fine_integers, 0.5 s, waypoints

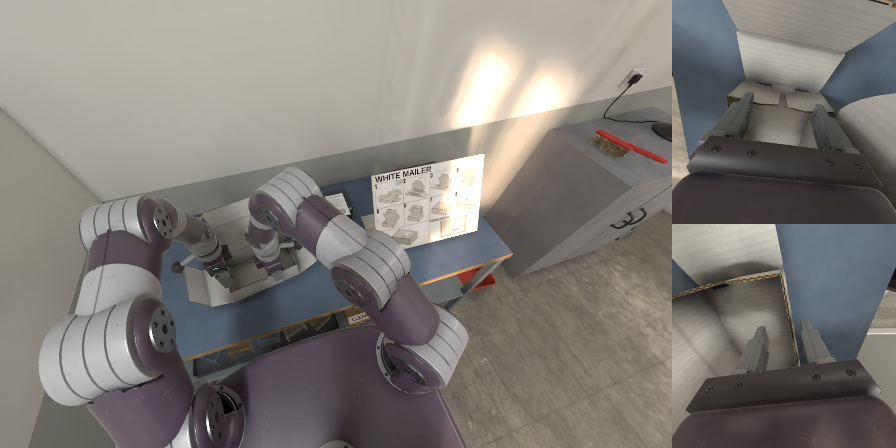R 434 46 76, 5 1 -100, -99 -14 -5, 46. L 473 200 85, 0 0 -100, 99 15 0, 81. Base. Head -18 53. Camera 10 -23 835, 57 -18 -80, -31 -95 0
43442,4629,7578,-23425,20294,-480,4553,47276,19963,8530,20500,23740,-13,8122,0,0,0,-3125,9264

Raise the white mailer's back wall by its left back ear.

45880,-238,13579,-22540,21455,-348,3653,46994,19943,7472,20563,23794,-178,8180,-5,11,2,-3125,9264
